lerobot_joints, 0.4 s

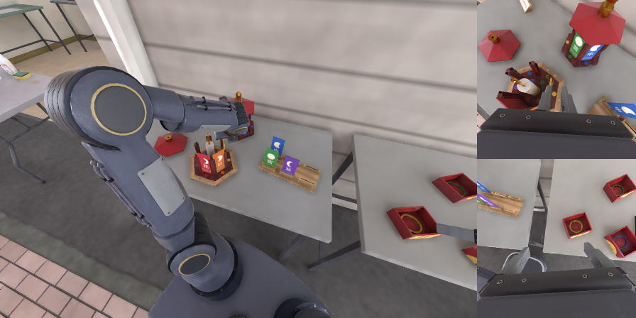R joints 15 -9 -2 106 2 56 -46, 408 -328 279, 46 21 -86, 41 -91 0, 110. L joints -30 8 -34 117 -61 44 84, 443 362 185, 37 43 -82, 77 -64 0, 18. Torso joints 426. Camera 34 42 674, 53 34 -78, 55 -84 0
{"right_j1.pos": 14.6, "right_j2.pos": -9.2, "right_j3.pos": -1.9, "right_j4.pos": 105.6, "right_j5.pos": 1.9, "right_j6.pos": 55.6, "right_j7.pos": -46.4, "right_grip.pos": 100, "left_j1.pos": -29.8, "left_j2.pos": 7.8, "left_j3.pos": -34.0, "left_j4.pos": 116.6, "left_j5.pos": -61.2, "left_j6.pos": 44.3, "left_j7.pos": 84.2, "left_grip.pos": 16, "t1.pos": 426.1}

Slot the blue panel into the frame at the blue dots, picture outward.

{"right_j1.pos": 14.6, "right_j2.pos": -9.2, "right_j3.pos": -1.9, "right_j4.pos": 105.6, "right_j5.pos": 1.9, "right_j6.pos": 55.6, "right_j7.pos": -46.4, "right_grip.pos": 100, "left_j1.pos": -34.1, "left_j2.pos": 25.4, "left_j3.pos": -29.7, "left_j4.pos": 99.8, "left_j5.pos": -49.1, "left_j6.pos": 58.8, "left_j7.pos": 98.2, "left_grip.pos": 25, "t1.pos": 426.1}
